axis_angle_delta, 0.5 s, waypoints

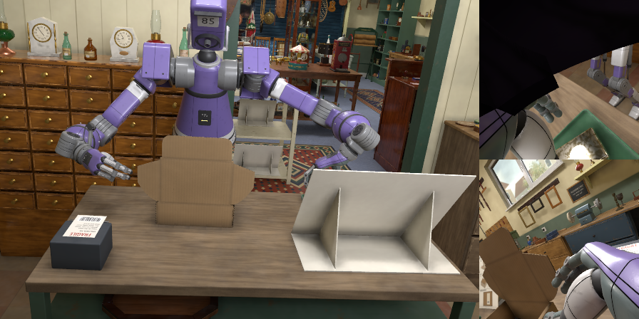R 556 -216 140, -2 91 -41, 97 11 21, 35, tips 15 22 125, 24 72 125, 6 72 125, -10 40 66. L 443 411 75, 0 -2 -100, 25 97 -2, 79, tips 15 0 125, 24 -94 126, 6 -94 125, -10 -40 66. Base. Camera 1776 22 630, -94 7 -33, 5 100 7

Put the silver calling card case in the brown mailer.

right position: 4.8 0.7 0.2; rotation: 0.96 0.21 -0.20 14.9; gripper: 3.5; thumb: 0.0 0.0 0.0; index: 0.0 0.0 0.0; ring: 0.0 -0.1 0.0
left position: 0.0 0.0 0.0; gripper: 7.9; index: 0.0 0.1 0.0; middle: 0.0 -0.1 0.0; ring: 0.0 -0.1 -0.1
base: 0.0 0.0 0.0
